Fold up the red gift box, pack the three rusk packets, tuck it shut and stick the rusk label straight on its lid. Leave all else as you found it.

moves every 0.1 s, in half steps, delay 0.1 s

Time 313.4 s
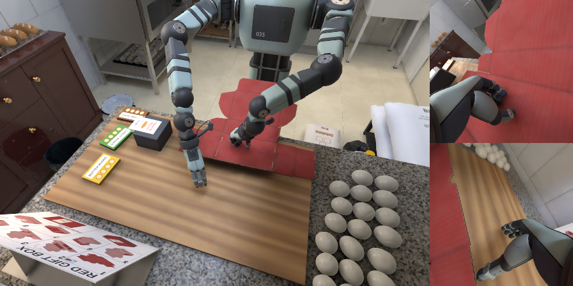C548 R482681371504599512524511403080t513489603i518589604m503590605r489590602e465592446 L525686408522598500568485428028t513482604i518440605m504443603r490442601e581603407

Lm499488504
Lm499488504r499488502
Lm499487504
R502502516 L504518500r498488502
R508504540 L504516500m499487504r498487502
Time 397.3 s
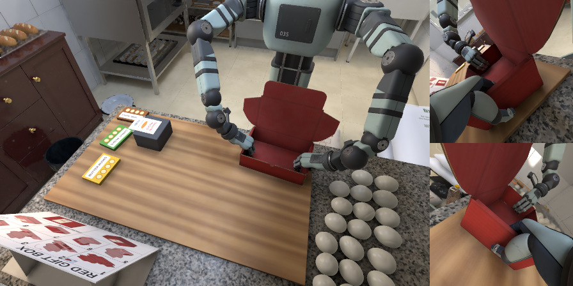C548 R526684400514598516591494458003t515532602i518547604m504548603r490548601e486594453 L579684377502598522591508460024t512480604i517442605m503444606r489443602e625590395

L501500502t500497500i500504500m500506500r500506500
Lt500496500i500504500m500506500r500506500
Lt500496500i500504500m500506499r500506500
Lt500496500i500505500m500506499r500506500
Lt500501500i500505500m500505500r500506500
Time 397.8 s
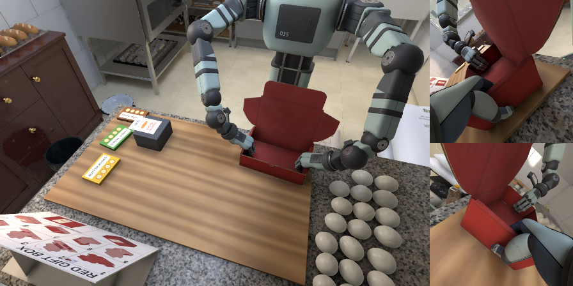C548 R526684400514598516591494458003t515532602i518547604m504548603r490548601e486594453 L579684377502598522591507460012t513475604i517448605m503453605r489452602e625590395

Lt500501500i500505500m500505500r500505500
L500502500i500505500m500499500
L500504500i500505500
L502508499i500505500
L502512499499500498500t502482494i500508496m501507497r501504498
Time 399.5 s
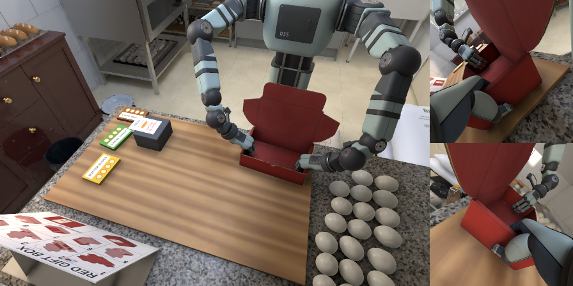C548 R526684400513598517591495458003t515532602i518548604m504548604r490549602e486593453 L578686377503598521591506459003t513473604i518458604m504457605r490457602e624591395

R503480501 L497484504m501514491
L498488505
hold
hold
hold
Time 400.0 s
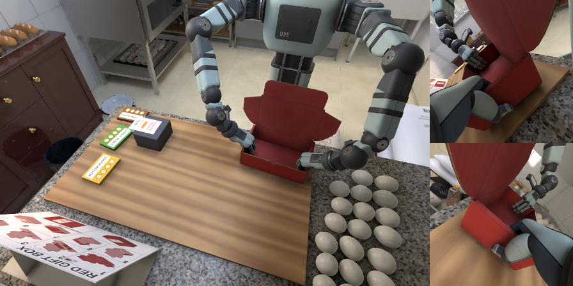C548 R526681400513598516591495458003t515532602i518547604m504548604r490549602e485591454 L579684377502598521591507459003t513473604i518458604m504458605r490458602e624589395

B500496501
Li498520488 B501484503
L496496505 B502468507
B503455510
B503450511
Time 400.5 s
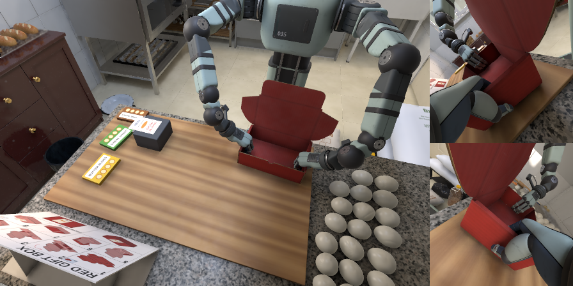C548 R523681401513598517591495459003t515532602i518547604m504548604r490549602e479591455 L575684379501598522591508460003t513473604i518458604m504458605r490458602e619588398

B503452510
B503462509
B502478506
B501491503
B503490505
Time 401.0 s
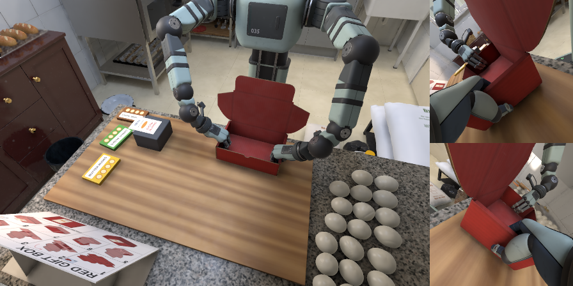C548 R503682406513598517592494462003t515532602i518547604m504548604r490549602e460591459 L556683387502598521593507463003t513473604i518458604m504458605r490458602e602589407

B507479512
B511466518
B515456523
B518448527
B520443531
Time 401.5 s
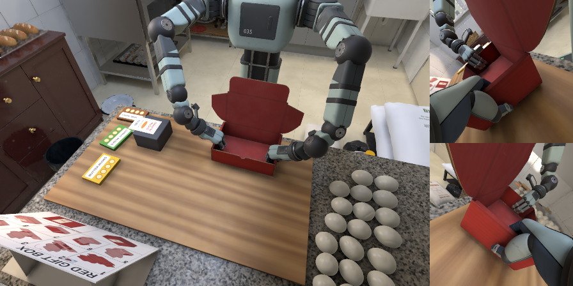C548 R496681404512598518594495467003t515532602i518547604m504548604r490549602e449591454 L550684387500598522594507468003t513473604i518458604m504458605r490458602e593589409

Lt505460475i498519489m501515491r501507496 B521440532
B521441532
B519444530
B517450527
B515458523
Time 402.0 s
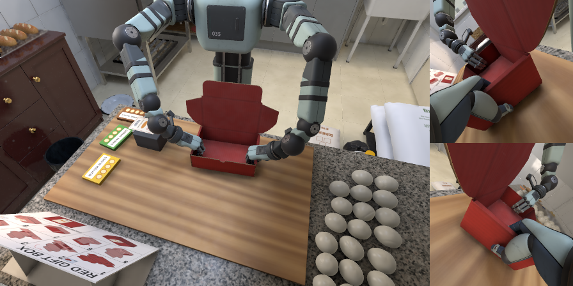C548 R476682397510598519597494478003t515532602i518547604m504548604r490549602e424591442 L531684386498598522598507479003t513473604i518458604m504458605r490458602e573589414

B511468517
B507479511
hold
hold
hold
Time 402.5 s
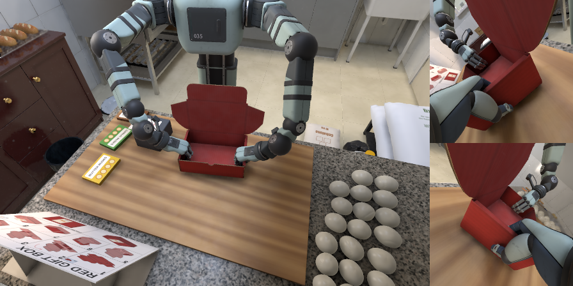C548 R466682393509598519599494484003t515532602i518547604m504548604r490549602e412591434 L522684385497598521599507485003t513473604i518458604m504458605r490458602e562589415

Lm501516490r501506497
hold
hold
R487500523500502500500 L487498515500502500500
R479500542500504500500 L478500530500504500500
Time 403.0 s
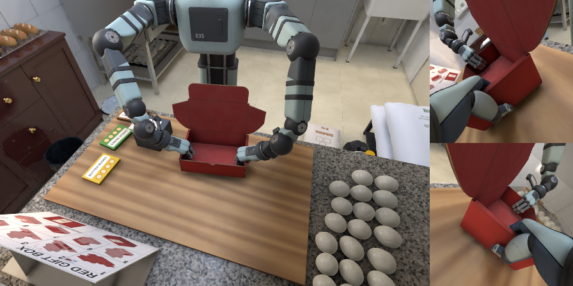C548 R467682393509598519599494484003t515532602i518547604m504548604r490549602e413591435 L523684385496598521599507485003t513473604i518458604m504458605r489458602e563589415

R477502544498506500500 L476500532500504498500
R482504537498506500500 L481500525498504498500
R489506523500504500500 L489502515500504498500
R494506510500504500500 L495506507
R499508504 L499508504500500500500
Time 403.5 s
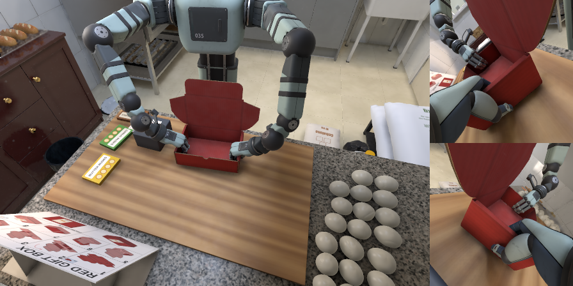C548 R462683402510598518598494480003t515532602i518548604m504548604r490549602e404589439 L518684391498598521598506480003t513473603i518457604m504458605r489457602e559585415

R499508504i498479488m500490494r500495498 L501508504i498519489m501517488
hold
hold
hold
R497500503500500500500t503527485i499484492m499493496r500496499 L498500502500500500500t503467484i499514493m501513492r501505498
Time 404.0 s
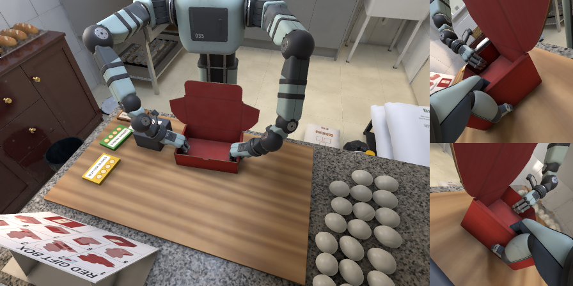C548 R462684402510598518598494479003t515532602i518548604m505548604r490549602e404590439 L518686392498598521598507479003t513473603i518457604m504458605r489457602e558587415

R494498501t501510496i500494498m500497499r500499500 L497498503t501488497i499505498m500505498r500502499
Rt500499500i501500500m501500500r500501500 Lt500501500i501500500m501500500r500499500
Ri501500500m501500500 L498498502500500500500i501499500m500499500
Rt500499500i500500499m500501500r500501499 Lt500500499r500499500
Ri500500499 Lt500500499i500499499m500499499r500499500
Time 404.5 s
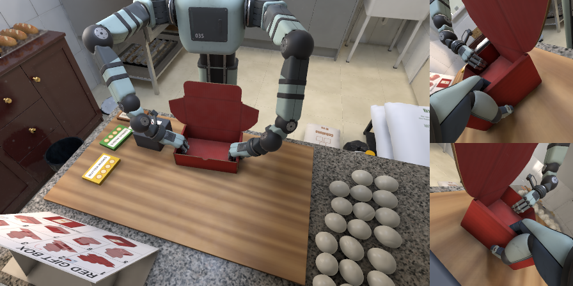C548 R461684402510598518598494479007t515530603i518550605m505550604r489550602e404590439 L517686392498598521598507479007t513475604i518455605m504456605r489456602e558587414

R498498502500500498500t500498500i500502500m500503500r500503500 Lt500502499i500498499m500497499r500497500
R499492504501502494500t499491501i500507501m500508500r500508500 L502492502503498503500t500505500i501491500m500491500r500491500
R496468509503504479500t499486501i500513500m499513500r500511501 L505470505509494514500t500508501i500485500m500485500r500487500
R494438512505508466500t499485502i500515501m499513501r500512500 L510444508515490523500t500509501i500485501m500485500r501490500
R488410501501508477500t499486501i500514500m499513501r500512500 L510420500511490520500t500510501i500487501m500487500r501489500
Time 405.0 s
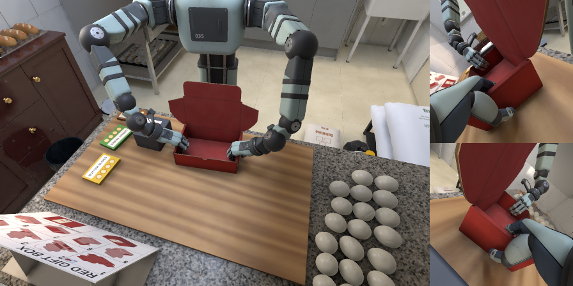C548 R461680403521596519596484476025t514521603i518559605m505560604r489559602e401590441 L518682392490596525597514482023t513481604i518445604m503445605r489446602e561587415

R480396484495506495500t499488501i500511501m499511501r500512500 L508406488503492512500t500510501i500489501m500489501r500488500
R463418471492504508500t499488500i500511500m499512500r500512500 L512404471494492501500t500511500i500489500m500489500r500485500
R441456466489504513500t500488500i500511500m499512500r500512500e489466515 L519412459488490494500t500511500i500489500m500489500r500486500
R404486464487506513500t500488500i500511500m500512500r500512500e480486521 L539424452486482493500t500509500i500491500m500491500r500489500
R373506471485506514500t500488500i500510500m500511500r500510500 L561438454488474494500t500505500
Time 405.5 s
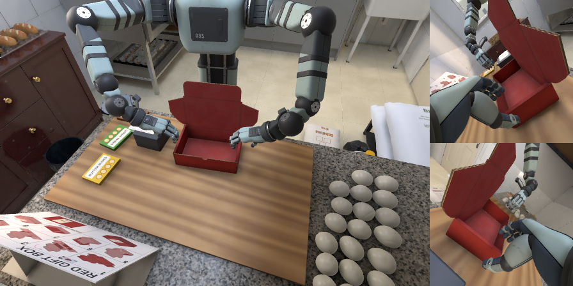C548 R450661396522597511594482473062t513503605i518578605m503578605r489577602e392579449 L522658385483596521598519491056t513496605i518427605m503427605r490427602e570573419

R368514478485508516500t500488498i500511498m500511499r500511500 L591450451488472494500t500501500
R378516478483508516500t500489496i500510496m500511497r500511498 L608462449488472494500
R384518477483508516500t500489495i500510494m500512495r500512496 L603476455489476496500
R386520476483506516500t500491496i500510495m500508496r500509496 L583488467493484497500
R386526474484508518500i500506496r500505497 L547496483496492499500
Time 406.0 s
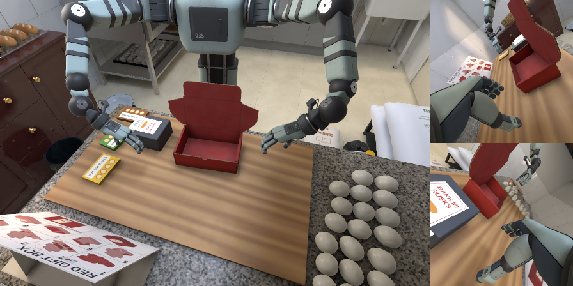C548 R416665389509600495594490468080t513485601i518593603m503595602r489595600e386578455 L547648371484598507598515513062t512498605i518423605m503424605r490423602e582566426

R388528476484508518500 L514498497498498498500
R391530479483508516500 L498498502
R400530481485508514500
R438518489490504510500
R481504496
